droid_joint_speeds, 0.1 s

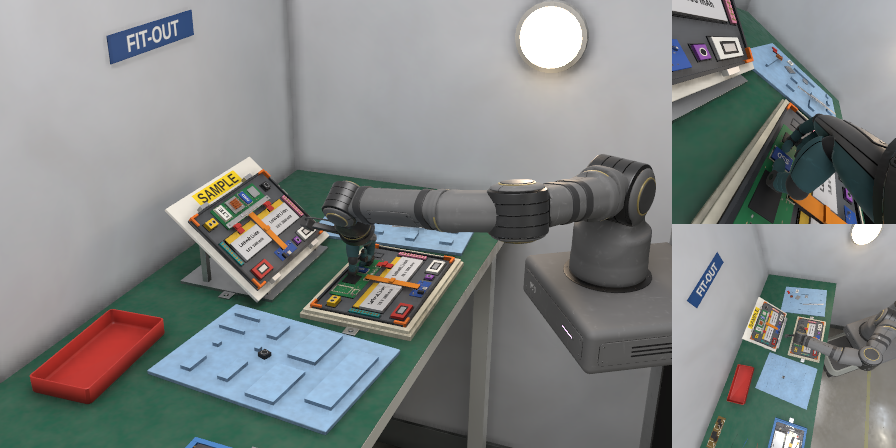R joints -38 81 -79 88 42 71 91, 470 -173 15, 7 -5 -100, -61 -79 0, 6, tips 15 26 89, 15 51 90, 6 38 53. Torso joints 494. Base. Camera 716 1253 764, -13 -90 -41, -99 15 -3

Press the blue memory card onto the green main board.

[-0.03, -0.10, -0.04, 0.03, -0.09, 0.04, -0.02, 1.00, 0.000, 0.000, 0.000, 0.000, 0.000, 0.000, 0.000, 0.000, 0.000, -0.002, 0.000, 0.000, 0.00]
